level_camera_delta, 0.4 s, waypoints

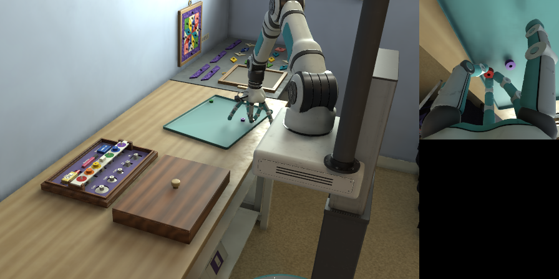R 219 835 1751, 0 100 0, 26 0 97, 15, tips 0 -16 146, 93 -30 143, 9 13 146, -9 13 147, -93 -30 143. Base. Camera 866, 2 48 88, 100 -4 0

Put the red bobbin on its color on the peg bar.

R436471442500484500485t500510494i496501501m495494496r506492495l504501502 B500500500
